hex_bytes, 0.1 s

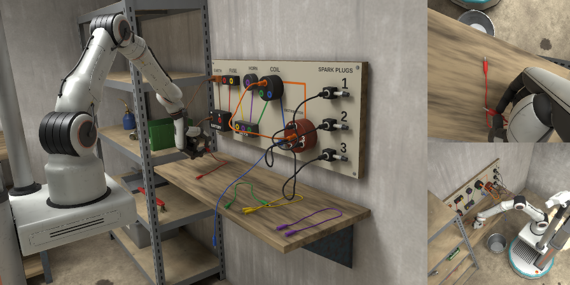R -57 455 1589, 79 53 31, -55 83 -1, 0, tips 25 52 155, 26 78 157, 9 64 89, -15 61 79, -31 59 72. Base. Camera 1315, -2 26 97, 100 7 0

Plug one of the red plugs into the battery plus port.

7DF7B781985973D79FFFF800800800800800800800800800800800800800800800800800800
